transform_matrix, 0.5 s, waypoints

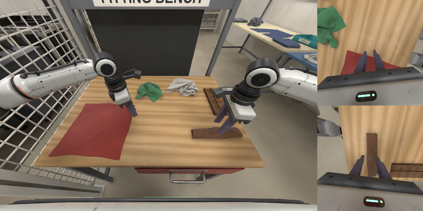R 389 -268 959, -1 -1 -100, 99 -13 -1, 46. L 474 124 951, 6 -16 -99, -92 -39 1, 25. Base. Head 0 49. Camera 148 0 1368, 66 0 -75, 0 -100 0
right matrix: 0.132 0.991 -0.012 0.389 0.991 -0.132 -0.013 -0.268 -0.015 -0.010 -1.000 0.959; gripper: 0.046
left matrix: 0.381 -0.923 0.057 0.474 -0.909 -0.385 -0.159 0.124 0.169 0.009 -0.986 0.951; gripper: 0.025
base: 0.000 0.000 0.000
head: -0.001 0.850

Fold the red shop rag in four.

right matrix: 0.611 0.790 -0.047 0.364 0.790 -0.612 -0.033 -0.152 -0.055 -0.017 -0.998 0.947; gripper: 0.039
left matrix: 0.680 -0.727 0.101 0.513 -0.718 -0.687 -0.111 0.138 0.150 0.002 -0.989 0.938
head: -0.001 0.849
